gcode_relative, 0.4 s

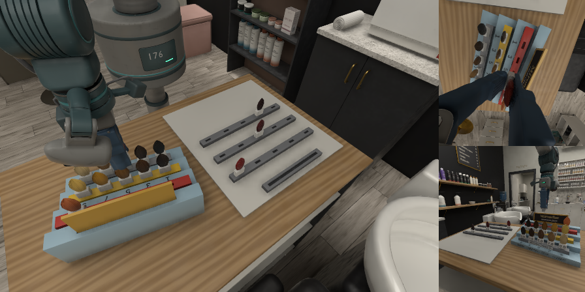R 640 -306 208, 0 1 -100, 98 -20 -1, 11. Base. Camera 953 -311 551, -52 40 -76, 59 80 2

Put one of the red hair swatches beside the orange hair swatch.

G91 G1 X0.9 Y-66.3 Z-29.8 A-0.1 B-0.1 C-2.3 S8.2
